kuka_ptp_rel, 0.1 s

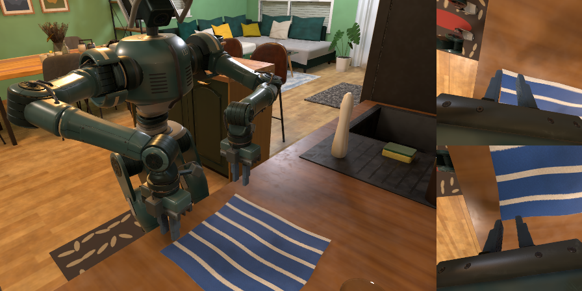R joints 101 53 -114 89 -83 75 -65, 499 -326 65, -1 1 -100, 99 14 -1, 24. L joints 76 4 -82 77 -106 95 -14, 469 -40 57, 1 3 -100, 100 7 1, 26. Torso joints 429. Camera 968 -625 566, -63 63 -46, 71 70 -2

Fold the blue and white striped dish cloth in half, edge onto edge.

R: PTP_REL {A1 -0.93, A2 -0.25, A3 -0.14, A4 -0.38, A5 -0.37, A6 -0.87, A7 0.23}
L: PTP_REL {A1 -0.52, A2 -1.42, A3 -0.41, A4 -2.32, A5 -0.40, A6 -1.00, A7 -0.64}
